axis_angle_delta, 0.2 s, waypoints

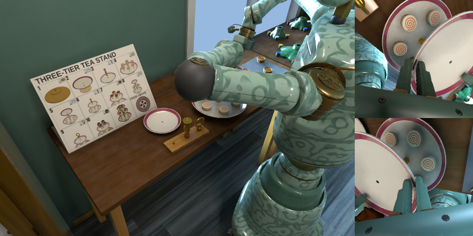R 392 -119 184, 8 42 -90, -17 -89 -43, 9. L 373 64 185, 15 -41 -90, 31 -85 43, 10. Base. Camera 118 848 752, 37 -64 -67, -87 -50 0

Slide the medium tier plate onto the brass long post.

right position: -0.2 0.0 -0.3; rotation: -0.41 0.73 0.55 1.1; gripper: 0.0
left position: 0.0 -0.6 -0.3; rotation: 0.45 0.88 0.13 1.1; gripper: 0.0
base: 0.0 0.0 0.0
